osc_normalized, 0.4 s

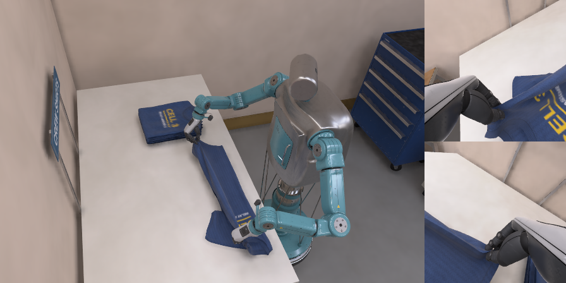R 503 -235 923, -23 22 -95, 97 8 -22, 0, tips 13 35 125, 25 45 124, 4 50 126. L 450 376 927, -20 -26 -95, -97 -7 22, 0, tips 14 -34 125, 20 -49 125, 4 -49 125. Base. Camera 825 1092 2258, -21 -68 -70, -96 26 4

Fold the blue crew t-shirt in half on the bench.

[0.194, 0.019, -0.164, -0.108, 0.033, 0.025, 1.00, 0.000, 0.000, 0.000, 0.000, 0.000, 0.000, 0.000, 0.000, 0.000, 0.199, 0.015, -0.172, 0.105, 0.054, -0.025, 1.00, 0.000, 0.000, 0.000, 0.000, 0.000, 0.000, 0.000, 0.000, 0.000, 0.000, 0.000, 0.000]
